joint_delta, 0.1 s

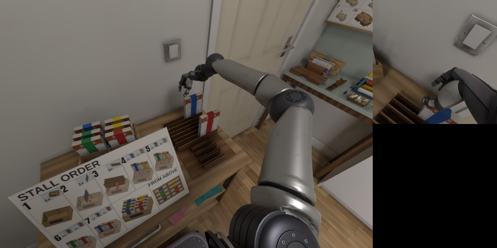R joints 112 58 61 68 -54 -46 4, 622 -295 230, 0 41 -91, 100 2 0, 18, tips 13 18 105, 12 61 105, 6 36 62, -8 34 55. Torso joints 820. Base. Head -29 49. Camera 120 -40 650, 58 -32 -75, -48 -88 0

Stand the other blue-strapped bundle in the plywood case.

R434483534359578453361499t500500500i500500500m500500500r500500499 B500500500
